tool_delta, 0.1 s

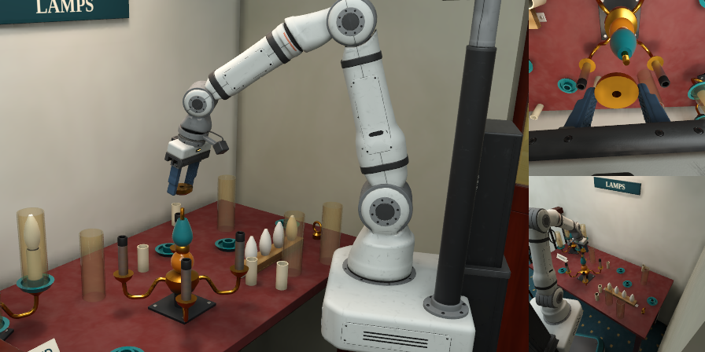R -179 498 1468, -22 97 14, -52 0 -86, 53. Camera 809, 1 30 95, 100 -4 0

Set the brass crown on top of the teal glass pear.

R508508503500500499495
